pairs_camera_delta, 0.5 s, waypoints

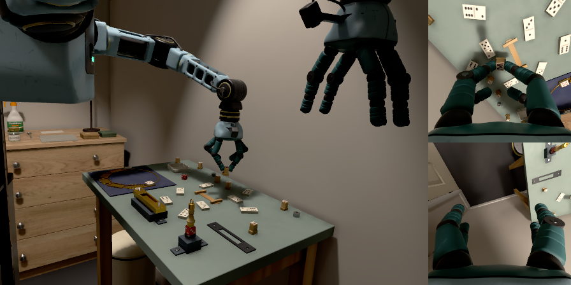R 184 -46 404, -7 98 20, -34 -21 92, 112, tips 19 -66 131, 19 66 131, -19 66 131, -19 -66 131. L 35 67 885, -7 98 20, -99 -4 -15, 8, tips 19 13 131, 19 -11 133, -19 -20 109, -19 20 109. Base. Camera 343, 6 -98 -20

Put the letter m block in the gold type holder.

R: position x=-1 y=+0 z=+0 rotation rx=+0.0 ry=+0.0 rz=-0.1 index index_x=+0 index_y=+0 index_z=+0 | L: position x=-172 y=+22 z=-107 rotation rx=-1.0 ry=-25.6 rz=+2.8 grip=-8 thumb thumb_x=+0 thumb_y=-8 thumb_z=-3 index index_x=+0 index_y=+15 index_z=-6 middle middle_x=+0 middle_y=+0 middle_z=+1 ring ring_x=+0 ring_y=+0 ring_z=+0 | base forward=+0 left=+0 turn_left=+0.0
